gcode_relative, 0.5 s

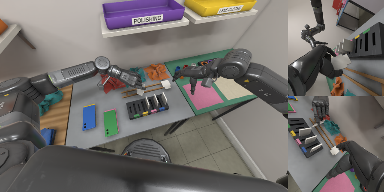R 436 -146 154, 0 0 -100, 65 76 0, 96, tips 15 -12 123, 21 106 124, 4 106 125, -13 107 122, -28 104 102. L 435 85 107, 32 -51 -80, 51 80 -31, 34, tips 15 -13 124, 15 -80 125, 6 -45 62, -10 -43 55, -22 -42 51. Base. Head 8 54. Camera 97 10 555, 52 8 -85, 14 -99 -1

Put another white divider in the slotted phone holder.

T1 G91 G1 X0.1 Y0.3 Z0.0
T2 G91 G1 X-29.8 Y14.9 Z8.0 A-4.1 B-14.1 C-10.4 S19.4
